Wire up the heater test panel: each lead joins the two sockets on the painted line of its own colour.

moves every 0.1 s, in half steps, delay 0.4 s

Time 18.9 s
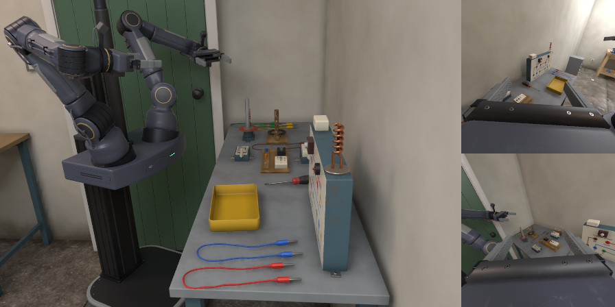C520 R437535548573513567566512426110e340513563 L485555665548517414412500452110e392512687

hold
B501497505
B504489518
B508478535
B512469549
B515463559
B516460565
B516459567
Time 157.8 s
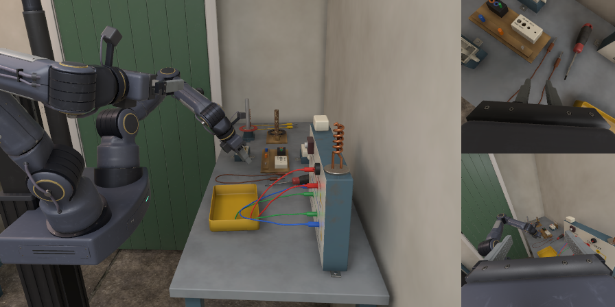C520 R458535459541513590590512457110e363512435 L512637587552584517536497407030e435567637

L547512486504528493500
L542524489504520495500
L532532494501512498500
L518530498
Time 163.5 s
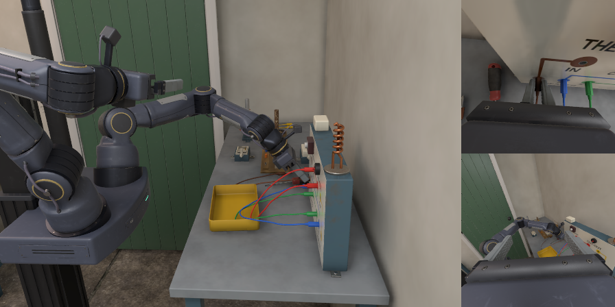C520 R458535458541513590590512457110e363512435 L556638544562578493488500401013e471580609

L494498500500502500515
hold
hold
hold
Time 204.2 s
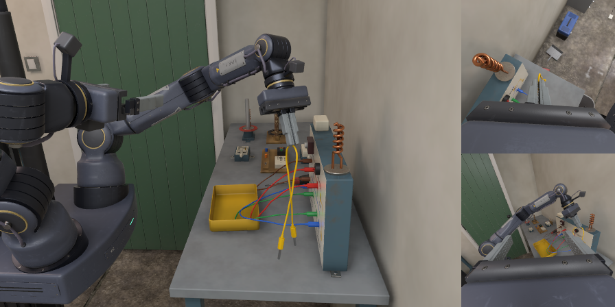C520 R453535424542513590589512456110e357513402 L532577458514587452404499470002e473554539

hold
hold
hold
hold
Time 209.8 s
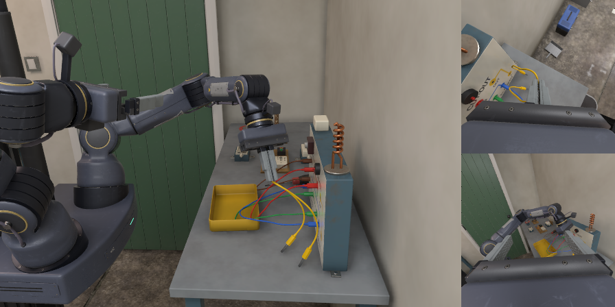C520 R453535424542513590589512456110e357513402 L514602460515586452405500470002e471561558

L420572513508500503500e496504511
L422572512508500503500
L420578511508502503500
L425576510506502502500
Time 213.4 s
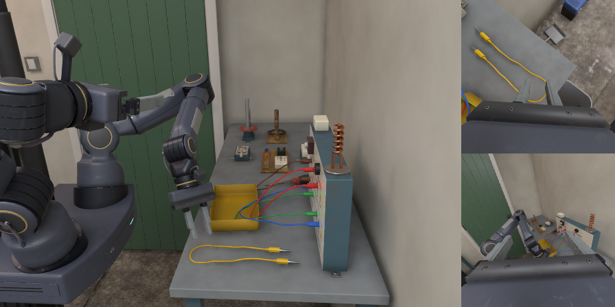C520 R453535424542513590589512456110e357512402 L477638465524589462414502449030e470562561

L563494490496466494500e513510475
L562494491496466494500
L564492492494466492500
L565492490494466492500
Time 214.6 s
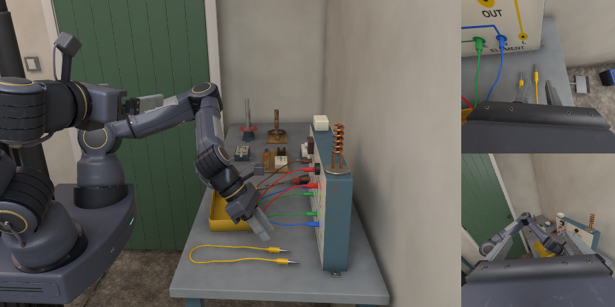C520 R453535424542513590589512456110e357513402 L519635458558580485473501404030e477568541

hold
hold
L499524502
L504550501500502500496
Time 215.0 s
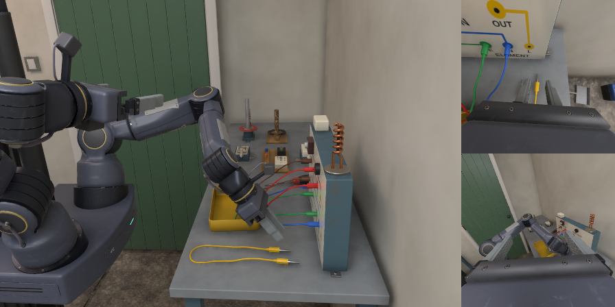C520 R453535424542513590589512456110e357513402 L524634457561579489482500402030e478569539

L506568500
L506568500500502500495
L504560499
L503544499
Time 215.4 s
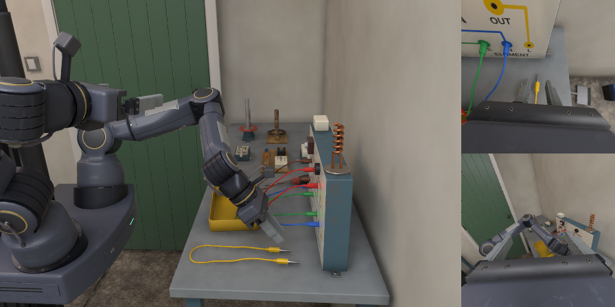C520 R453535424542513590589512456110e357513402 L524640457560579489481500402030e478572538

L500524500
hold
hold
L499498502498500499475
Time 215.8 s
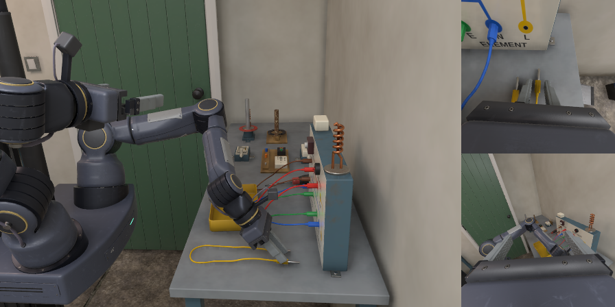C520 R453535424542513590589512456110e357513402 L526653457560579488480500402025e480579536

hold
hold
hold
hold
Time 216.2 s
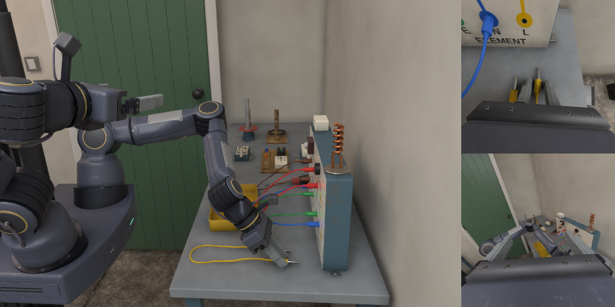C520 R453535424542513590589512456110e357513402 L526654456560579488480500402014e480580536

hold
L497498501500500500513
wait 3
L499498502
hold
hold
L499496502
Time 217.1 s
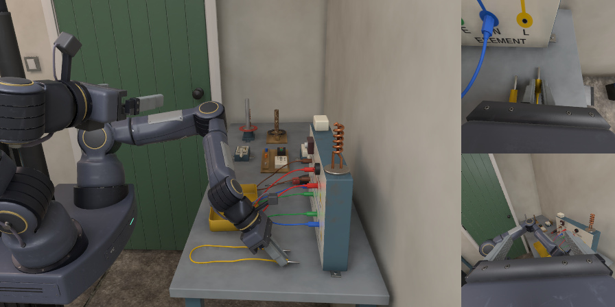C520 R453535424542513590589512456110e357513402 L526654456560579488480500402025e480580536

L497496501
L493498502
L493500502
hold
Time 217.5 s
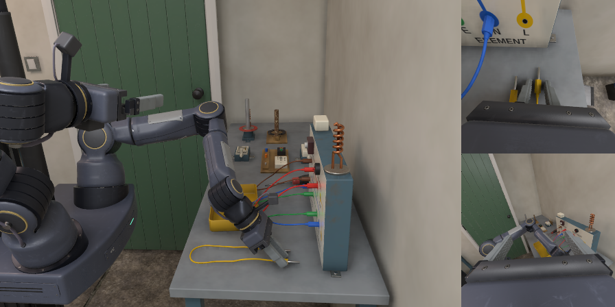C520 R453535424542513590589512456110e357513402 L526654457560579488480500402025e480580536

hold
L497500501500500500475
hold
hold
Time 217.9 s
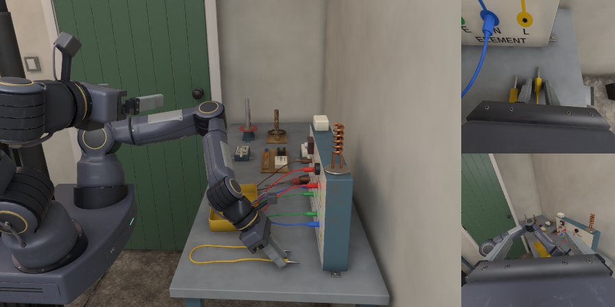C520 R453535424542513590589512456110e357513402 L525654457560579488480500402025e480579536

L499498502
hold
hold
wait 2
L497472501e499490504
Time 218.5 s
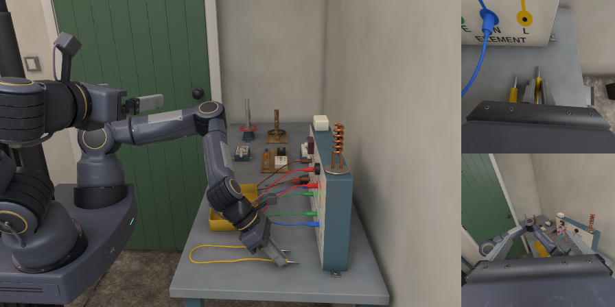C520 R453535424542513590589512456110e357513402 L525654457560579488480500402012e480580536

L499444504e496474511
L510428514500496500500
L522432522500490500500
L537452523500488500500
L545476517500490500500
L543492510500494500500
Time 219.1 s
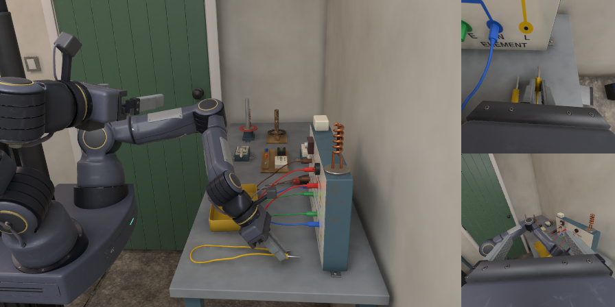C520 R453535424542513590589512456110e357513402 L525646457560579488480500402012e479575539

L534498501
L518498498
hold
hold
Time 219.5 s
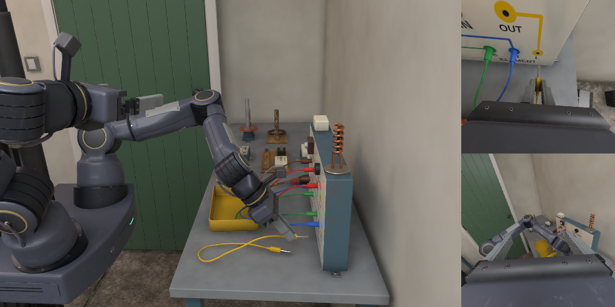C520 R453535424542513590589512456110e357513402 L534638461561579493488500401012e478572539

hold
L506498502
L512498502
L513500500
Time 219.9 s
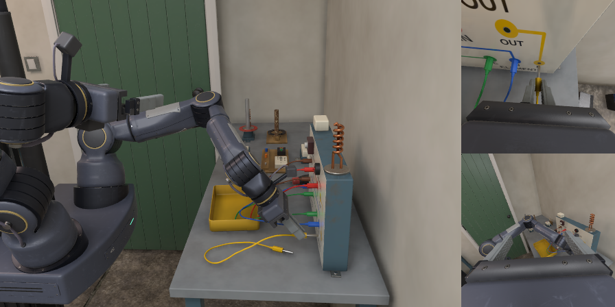C520 R453535424542513590589512456110e357513402 L537638461561579493488500401012e479572538

L511500499
L506498500
hold
hold
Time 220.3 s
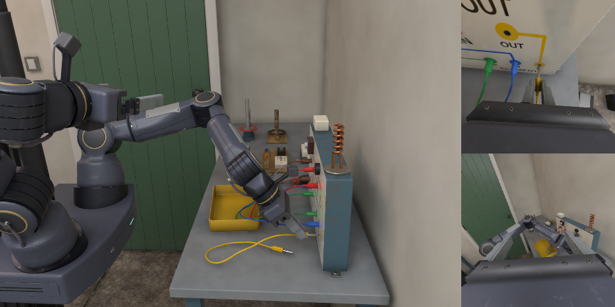C520 R453535424542513590589512456110e357513402 L539638461561579493488500401012e479573537

hold
hold
L510498501501500498500
L522498499499500496500
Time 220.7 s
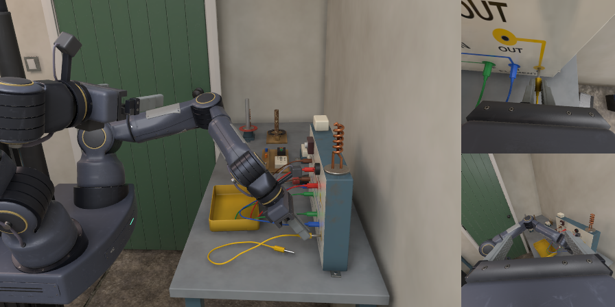C520 R453535424542513590589512456110e357513402 L540638461561579493488500401012e479573537

L526498498
L528498499499500496500
L528498499
L532500498500500494500
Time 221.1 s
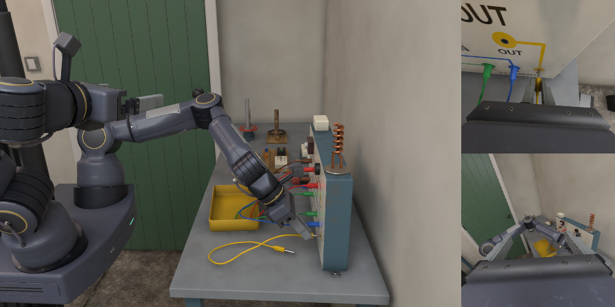C520 R453535424542513590589512456110e357513402 L542638461562578493488500401013e479573536

L525498500
L517498499
hold
hold
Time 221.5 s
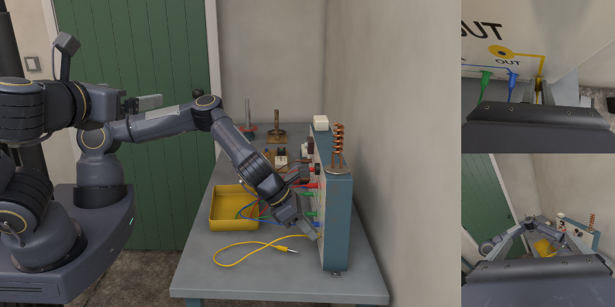C520 R452535424542513590589512456110e357512402 L546638460562578493488500401013e479575534

hold
L506498502499500497500
L497498503497500501500
L495498503499500502500e500504506
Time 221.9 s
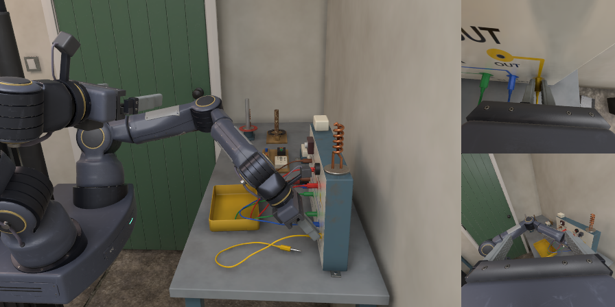C520 R452535424542513590589512456110e357512402 L546638460562578493488501401013e479575533

Le501508504
hold
hold
L496498501500500500515
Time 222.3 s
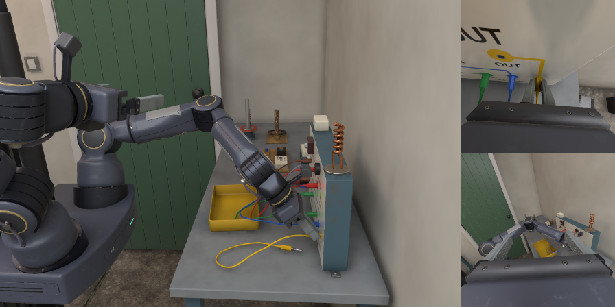C520 R453535424542513590589512456110e357512402 L546638460561579493488500401013e479575534

hold
hold
hold
hold
hold
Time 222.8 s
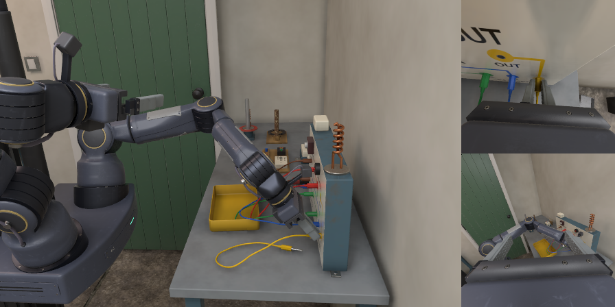C520 R453535424542513590589512456110e357512402 L546638460561579493488500401013e479575534

L484480505
L465464509500500500512
L439468519499502502500
L416484529501504504527
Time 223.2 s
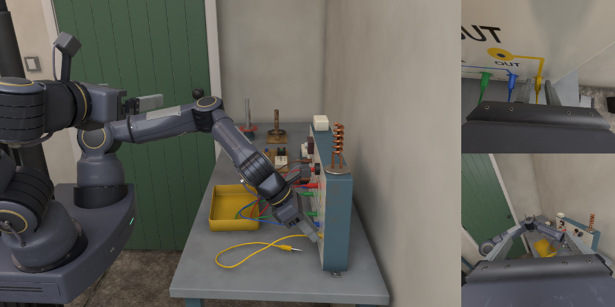C520 R453535424542513590589512456110e357512402 L546638460561579493488500401028e479575535

L408504534500506506500
L412520536500506506532
L433522530502504507500
L455514521e495502520
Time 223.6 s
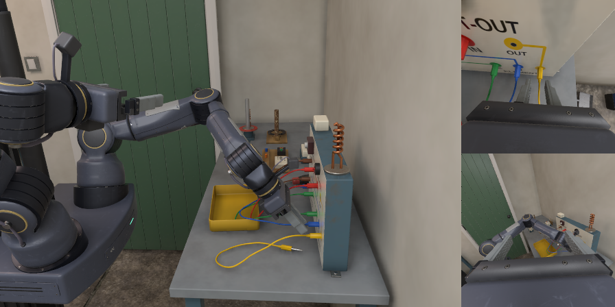C520 R453535424542513590589512456110e357512402 L534633464560579492487500401029e477568542

L478506509
hold
hold
hold
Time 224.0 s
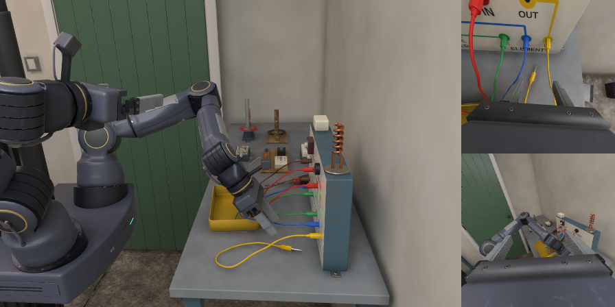C520 R453535424542513590589512456110e357512402 L519636469557582491484500401061e475566549

L514502503500510500486
L530504506500522500466
L539506509500528500500
L541512510500530500465
L532538506498520499500
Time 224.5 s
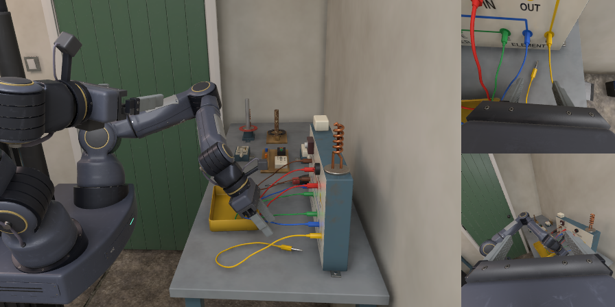C520 R453535424542513590589512456110e357513402 L519637470556582490483500402061e475567551

L518564502498508499500
L506564500e510550495
L502552501
L500528500
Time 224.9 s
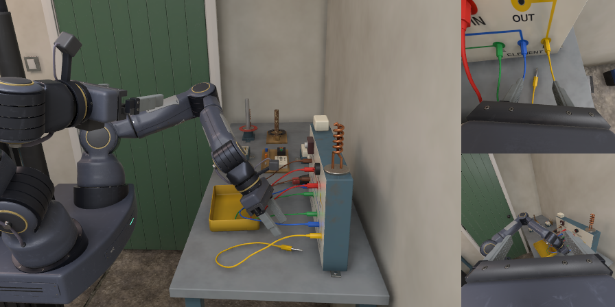C520 R453535424542513590589512456110e357513402 L528640471553582479463500407061e475571555

hold
hold
L497498501500502500488
hold
